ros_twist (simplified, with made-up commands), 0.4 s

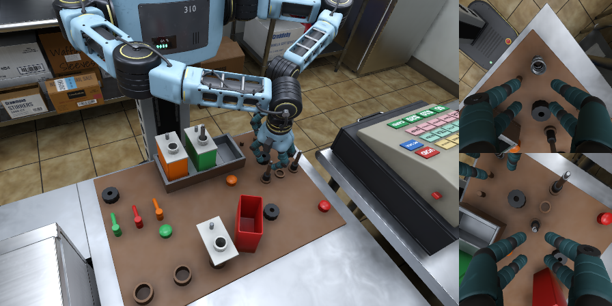R 501 115 134, -7 13 -99, 87 49 0, 24, tips 19 -20 131, 19 20 131, -19 20 131, -19 -20 131. L 363 206 73, 0 0 -100, 71 70 0, 40, tips 19 28 131, 19 -28 131, -19 -28 131, -19 28 131. Base. Camera 862 -257 703, -55 36 -75, 46 88 9

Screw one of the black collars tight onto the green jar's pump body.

right_twist: {linear: {x: -0.001, y: 0.003, z: -0.083}, angular: {x: 0.00, y: 0.00, z: 0.00}}
right_gripper: {position: 0.024}
right_thumb: {thumb_x: 0.000, thumb_y: 0.000, thumb_z: 0.000}
right_index: {index_x: 0.000, index_y: 0.000, index_z: 0.000}
right_middle: {middle_x: 0.000, middle_y: 0.000, middle_z: 0.000}
right_ring: {ring_x: 0.000, ring_y: 0.000, ring_z: 0.000}
left_twist: {linear: {x: 0.000, y: 0.000, z: 0.000}, angular: {x: 0.00, y: 0.00, z: 0.00}}
left_gripper: {position: 0.040}
left_thumb: {thumb_x: 0.000, thumb_y: 0.000, thumb_z: 0.000}
left_index: {index_x: 0.000, index_y: 0.000, index_z: 0.000}
left_middle: {middle_x: 0.000, middle_y: 0.000, middle_z: 0.000}
left_ring: {ring_x: 0.000, ring_y: 0.000, ring_z: 0.000}
cmd_vel: {linear: {x: 0.000, y: 0.000}, angular: {z: 0.000}}
